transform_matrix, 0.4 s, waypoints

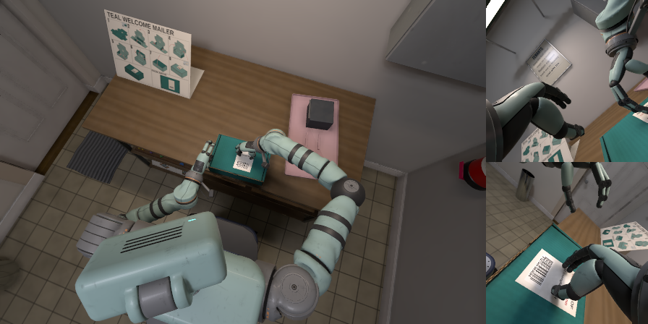R 459 -2 899, -8 0 -100, 9 100 0, 36, tips 12 15 104, 17 63 105, 3 64 106. L 410 122 981, 80 -5 -60, -60 0 -80, 46, tips 12 -11 105, 18 -69 106, 3 -69 105. Base. Camera 134 -80 1797, 31 8 -95, 30 -95 1
right matrix: -0.992 0.093 -0.084 0.459 0.093 0.996 0.005 -0.002 0.084 -0.003 -0.996 0.899; gripper: 0.036; thumb: 0.012 0.015 0.104; index: 0.017 0.063 0.105; middle: 0.003 0.064 0.106
left matrix: -0.038 -0.603 0.797 0.410 -0.999 0.000 -0.048 0.122 0.030 -0.798 -0.603 0.981; gripper: 0.046; thumb: 0.012 -0.011 0.105; index: 0.018 -0.069 0.106; middle: 0.003 -0.069 0.105
base: 0.000 0.000 0.000

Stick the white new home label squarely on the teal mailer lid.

right matrix: -0.992 0.092 -0.085 0.422 0.092 0.996 0.005 -0.003 0.085 -0.003 -0.996 0.904; thumb: 0.012 0.015 0.105
left matrix: -0.036 -0.602 0.798 0.408 -0.999 -0.001 -0.046 0.121 0.029 -0.798 -0.601 0.981; gripper: 0.060; thumb: 0.012 -0.003 0.105; index: 0.018 -0.075 0.106; middle: 0.003 -0.076 0.105
